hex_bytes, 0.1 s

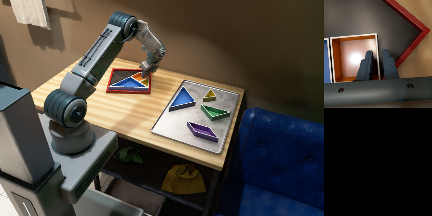R -68 798 1300, -33 89 31, 71 1 71, 16. Base. Camera 834, 3 63 78, 100 -4 0

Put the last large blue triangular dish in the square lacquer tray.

8187FF7D1800800800DBA800800800
